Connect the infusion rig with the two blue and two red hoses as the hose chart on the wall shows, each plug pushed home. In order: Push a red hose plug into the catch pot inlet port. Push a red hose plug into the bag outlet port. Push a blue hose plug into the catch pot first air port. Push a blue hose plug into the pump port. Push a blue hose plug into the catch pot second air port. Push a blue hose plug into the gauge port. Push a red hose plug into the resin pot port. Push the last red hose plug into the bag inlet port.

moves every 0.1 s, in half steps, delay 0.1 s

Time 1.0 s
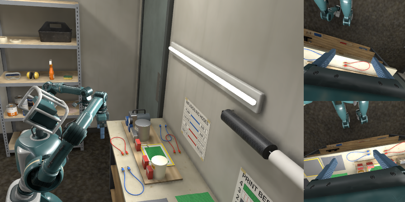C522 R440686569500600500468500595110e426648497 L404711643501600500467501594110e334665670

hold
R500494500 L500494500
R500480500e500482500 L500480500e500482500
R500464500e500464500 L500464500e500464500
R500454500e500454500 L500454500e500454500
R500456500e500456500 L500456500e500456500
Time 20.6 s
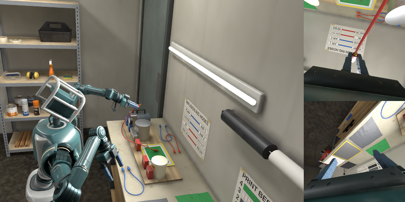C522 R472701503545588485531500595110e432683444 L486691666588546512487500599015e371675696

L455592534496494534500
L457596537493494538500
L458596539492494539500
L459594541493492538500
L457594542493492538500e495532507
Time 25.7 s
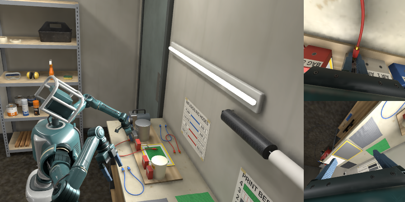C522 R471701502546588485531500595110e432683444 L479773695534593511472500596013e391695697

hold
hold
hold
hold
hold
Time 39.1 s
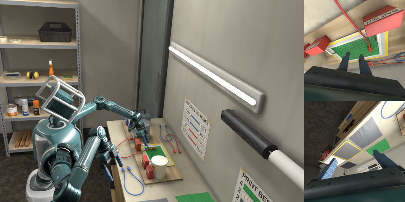C522 R472701503545588485531500595110e432683444 L510755653541590489535495593028e416692684

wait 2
L503502505502494499500
L507506512504484500500
L511510517504476500500
L514512522504470500500
L515514524506466499500
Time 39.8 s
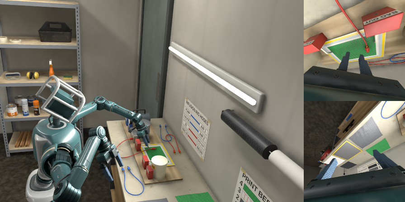C522 R472701503545588485531500595110e432683444 L511756656542591496523493597028e418691682

L514516526506464499500
L513514525507466501500
L513514525507466501500
L512514523506468499500
L511512519504472500500
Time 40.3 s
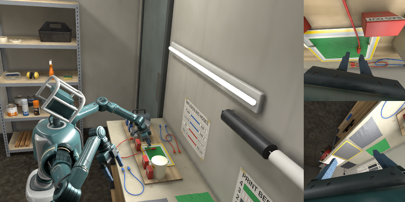C522 R472701503545588485531500595110e432683444 L516760663541590516489487599028e424692677

L508508514504478500500e519496481
L505506509504486500500
L504502507502492499500
hold
hold
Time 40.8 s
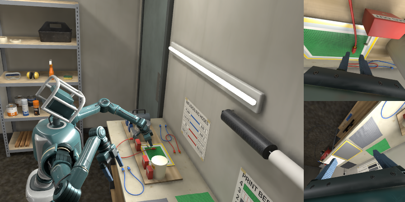C522 R472701503545588485531500595110e432683444 L517762666538589523477485596028e426691674

hold
hold
L506518503
L513534507
L516544509501500502500
L517544511
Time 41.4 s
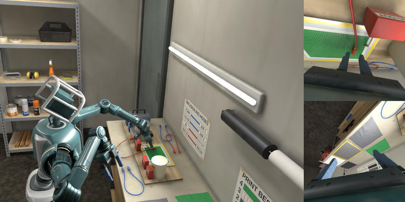C522 R472701503545588485531500595110e432683444 L519768667538590523477485596028e428695672

L514536508
L510526506
L506512503
hold
hold
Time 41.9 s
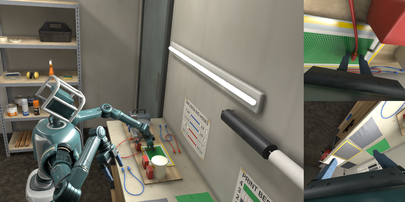C522 R472701503545588485531500595110e432683444 L522773668538590523477485596028e431700670

hold
L500502500500500500472
hold
hold
L501502502
hold
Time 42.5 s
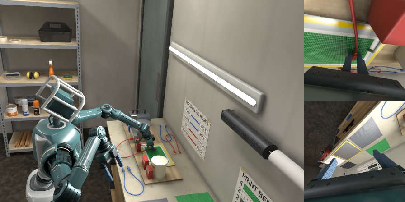C522 R472701503545588485531500595110e432683444 L522773668538590523478485596015e431700670

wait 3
L500492500
L500476500
L484458495497500499500
L457450487496498497500e464450538
L429450479495498498500
